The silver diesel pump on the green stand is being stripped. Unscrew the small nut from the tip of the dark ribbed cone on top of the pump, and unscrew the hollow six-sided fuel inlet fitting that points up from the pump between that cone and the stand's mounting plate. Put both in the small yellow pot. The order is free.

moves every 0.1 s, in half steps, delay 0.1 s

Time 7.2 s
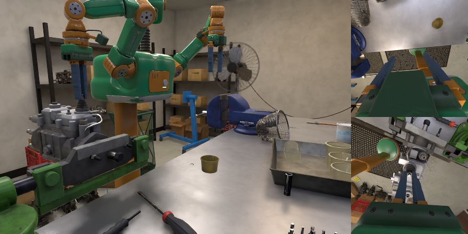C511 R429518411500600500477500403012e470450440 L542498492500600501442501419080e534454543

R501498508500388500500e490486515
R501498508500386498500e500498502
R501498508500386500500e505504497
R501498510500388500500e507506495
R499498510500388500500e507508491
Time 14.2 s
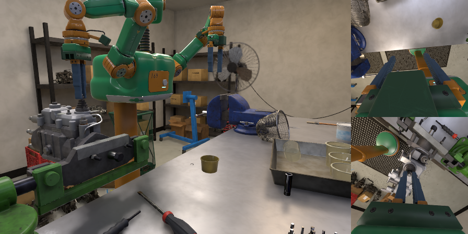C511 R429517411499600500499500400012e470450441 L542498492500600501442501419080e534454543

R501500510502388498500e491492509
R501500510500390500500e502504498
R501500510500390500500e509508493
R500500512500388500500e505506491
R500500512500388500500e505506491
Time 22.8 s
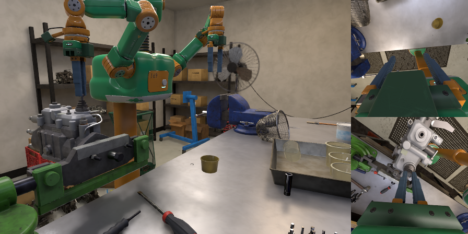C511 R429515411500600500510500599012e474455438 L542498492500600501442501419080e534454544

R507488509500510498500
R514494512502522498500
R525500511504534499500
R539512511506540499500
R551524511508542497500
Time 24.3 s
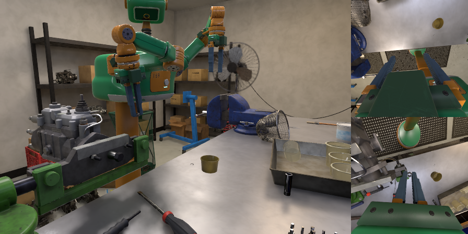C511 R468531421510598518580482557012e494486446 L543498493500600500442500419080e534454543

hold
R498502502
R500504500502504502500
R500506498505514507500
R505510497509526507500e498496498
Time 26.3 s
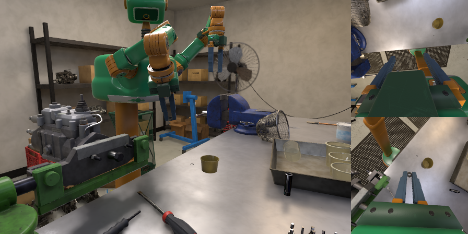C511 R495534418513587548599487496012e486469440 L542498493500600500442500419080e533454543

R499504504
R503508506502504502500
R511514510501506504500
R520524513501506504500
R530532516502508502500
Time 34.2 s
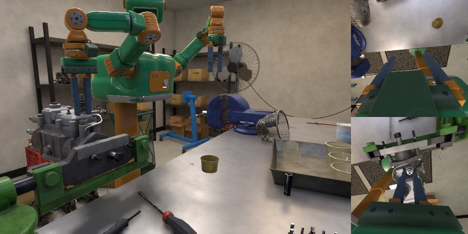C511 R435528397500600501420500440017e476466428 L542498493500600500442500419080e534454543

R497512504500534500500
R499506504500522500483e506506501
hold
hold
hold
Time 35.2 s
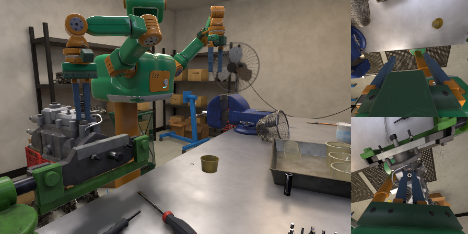C511 R435530397500600500418500442011e476467427 L542498493500600501442500419080e534454543

R497500504498388500500
R497500504500388500500e492476515
R497500504500388500500
R495500505500388500500
R495500505500388500500e486474512
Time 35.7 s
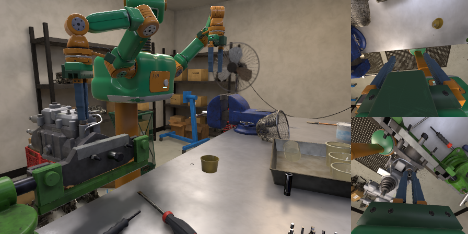C511 R435530397500600500508500400011e472460430 L542498493500600501442500419080e534454543

R495500505500388500500
R495500505500386500500
R495500505500386500500e478478513
R495500505502388500500
R495500505500388500500
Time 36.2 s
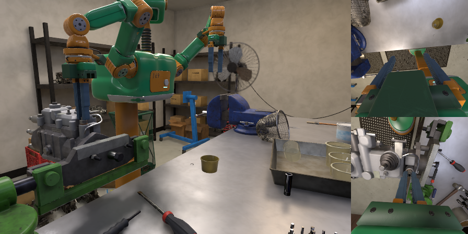C511 R436530397500600500592500461011e465451434 L542498492500600501442500419080e534454543

R495500505500388500500e494494503
R495500505500388500500e504504499
R495500505500388500500e513508496
R495500505500388500500e513508496
R495500505500388500500e515508496
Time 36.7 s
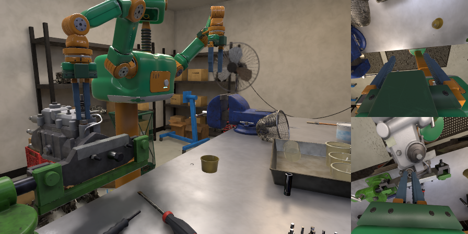C511 R436530397500600500578500562011e461448436 L542498492500600501442501419080e533454543

R495500505500390500500e512508498
R495500505500404500500e512508498
R495500505500424500510
R495500505500458500506
R495500505500486500500
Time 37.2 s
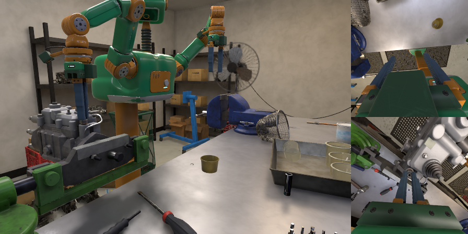C511 R436530397500600500496500600017e460448436 L542498492500600501442500419080e533454543

hold
R497498504
R497490504
R497482504498506500500e526510500
R497482504498530500500e539520493
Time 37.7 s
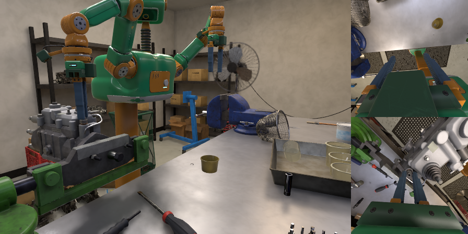C511 R435528397500600500490500600016e461447437 L542498492500600501442501419080e534454543

R499488504500556502500e538524489
R501496504502580500500
R502500502500596500500
R502502500500602500500
R502502500500604500500
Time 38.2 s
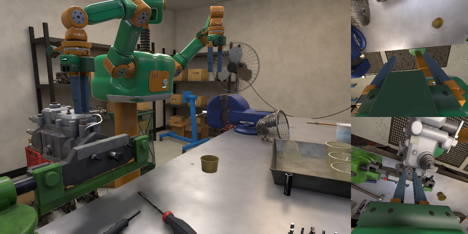C511 R435526398500600500547500588017e468452434 L542498493500600500442500419080e534454543

R500502502500604500500e522530487
R497502506500604498500
R497502506500604498500
R497502506500604500500
R497502506500602500500
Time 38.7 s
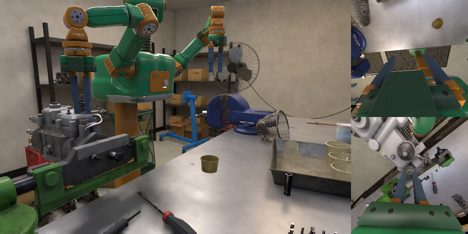C511 R435526397500600500600500509017e473460430 L542498492500600501442501419080e534454543

R497502504500602500500e513526492
R497502504500604500500
R499500504498604500500
R500500502498604500500e511520495
R500502502500604498500
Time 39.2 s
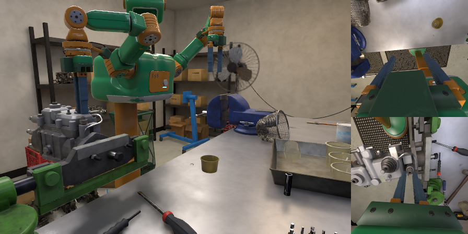C511 R435526397499600500554500416017e476468427 L542498493500600501442501419080e534454543

R499502504500604498500
R499502504500602500500
R497502504500602500500
R497502504498602500500e506520497
R497500506498590500500
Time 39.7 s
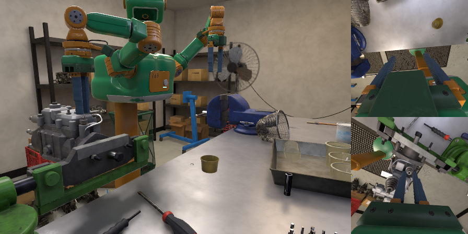C511 R435526397500600501469501405017e477473424 L542498492500600501442500419080e534454543

R499500506500570500500
R499502504500538500500
R497502504500512500500
R497500504
hold
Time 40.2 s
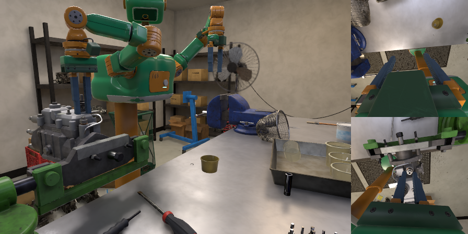C511 R435526397500600501425500433017e477476423 L542498493500600500442500419080e534454543

R499502504498500500503
hold
R497504504500502500500
R497508504500512500500
R497512504500522500500
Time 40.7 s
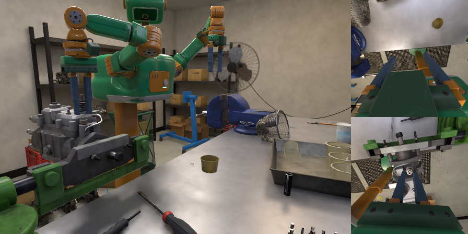C511 R435526397500600500425500434020e477476423 L542498493500600501442501419080e534454543

R499514506500534500500
R499514506500540500497
R499510504500534500500e506506503
R497506504500522500483e503496505
R497502504498510500500
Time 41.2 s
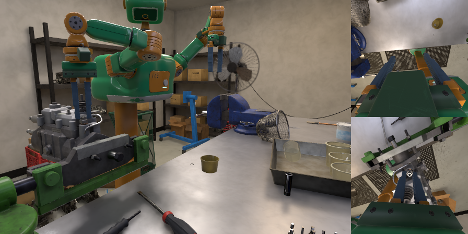C511 R435530397500600501409500459017e478479423 L542498492500600501442501419080e534454543

hold
hold
R497502504500496500500
R497502504500470500500
R497502504500438500500
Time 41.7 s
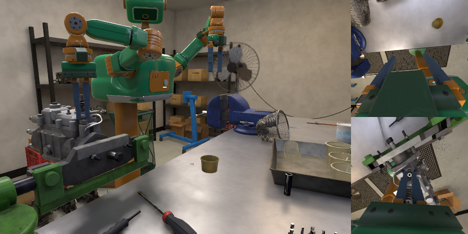C511 R435530397500600500409500459010e477478423 L542498493500600501442500419080e534454543

R497502504500412500500
R497502504500396500500
R497502504500388500500e506478515
R497502504500388500500
R497500504500388500500
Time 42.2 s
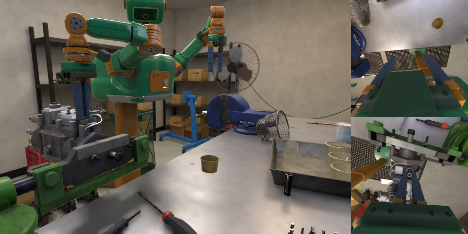C511 R435530397500600500466500406010e477473425 L542498493500600501442500419080e534454543

R497500504500386500500
R497500506500386500500e498476514
R497500506500388500500
R497500506500388500500
R497500506500388500500
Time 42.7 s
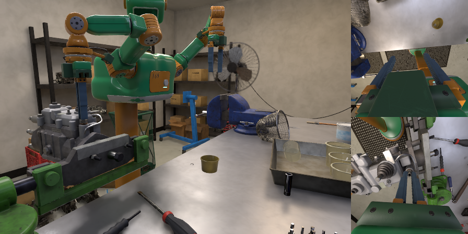C511 R435530397500600500574500433010e475465428 L542498492500600501442501419080e534454543

R497500506500388500500e494474515
R497500506500386500500
R497500506500386500500
R497500506500388500500
R495500505500388500500e486476514
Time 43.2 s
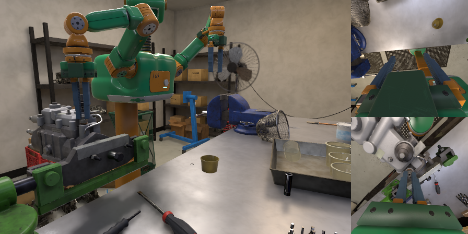C511 R435530397500600500597500524010e472459431 L542498492500600501442501419080e534454543

R495500505500388500500
R495500505500388500500
R495500505500390500500e480478513
R495500505500404500500
R495500505500424498510
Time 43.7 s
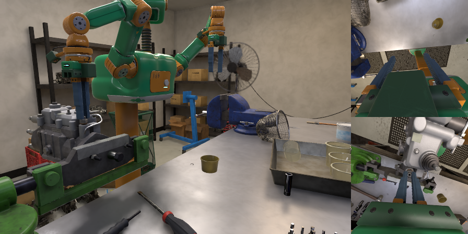C511 R436530397499600500526500597010e464451434 L542498492500600501442500419080e533454543

R495500505500458498506
hold
hold
R497500504
R497490504
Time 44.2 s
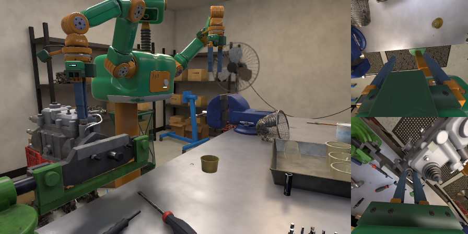C511 R435529397500600500490500600016e461448436 L542498493500600500442500419080e534454543

R497480504500504502500
R499482506498528500500
R499490506498556500500
R499496504500582500500
R500500502500596500500e530528484
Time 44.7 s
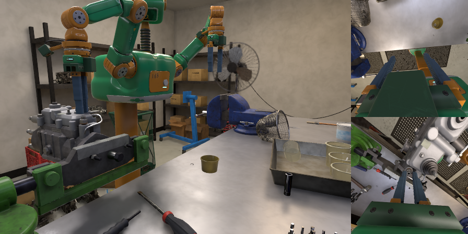C511 R435525398500600500520500598016e466450436 L542498493500600500442500419080e534454543

R502502500500602500500
R502502500500604498500
R500502502500604498500
R499502504500604500500e522530487
R497502506500602500500
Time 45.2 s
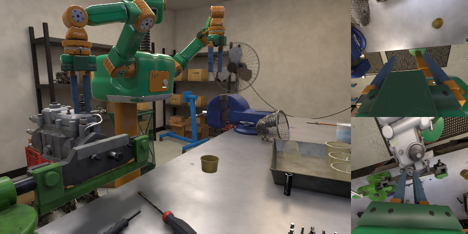C511 R435525397500600500593500538016e472458432 L542498492500600501442501419080e534454543

R497502506500602498500
R497502506500604498500
R497502506500604500500
R497502504500604500500e515528492
R499502504500602498500
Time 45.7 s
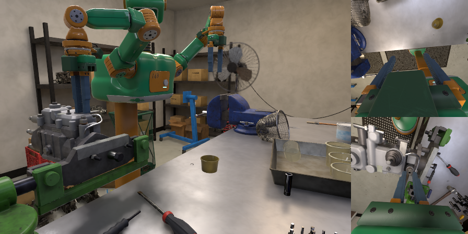C511 R435526397499600500582501443016e475465428 L542498493500600500442500419080e534454543

R499500504500602498500
R499502504500604500500
R500502502500604500500
R499502504500604500500e509522495
R497502504500604500500
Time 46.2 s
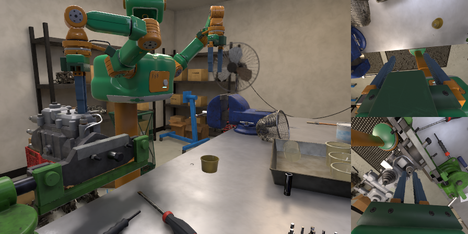C511 R435526397500600500508500400016e477471425 L542498492500600501442500419080e534454543

R497500504498600500500
R497500506498588500500
R497502506500570500500e505500505
R497502504500540500500
R499500504
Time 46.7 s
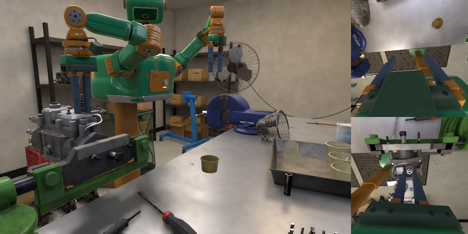C511 R435526397500600500429500429016e477474424 L542498492500600501442501419080e534454543

hold
hold
R500502502500500500503
R500506502500502500500
R497510504500512500500
